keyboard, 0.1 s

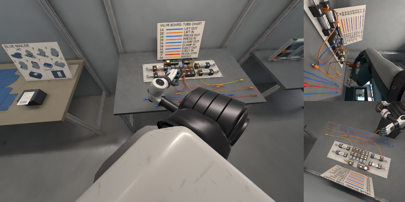R 174 503 444, 79 59 16, 0 -25 97, 2, tips 17 34 106, 18 57 108, 6 45 63, -10 43 56, -22 42 51. Base. Head -45 60. Camera 695, 0 87 50, 100 0 0

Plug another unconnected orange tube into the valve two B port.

> x2
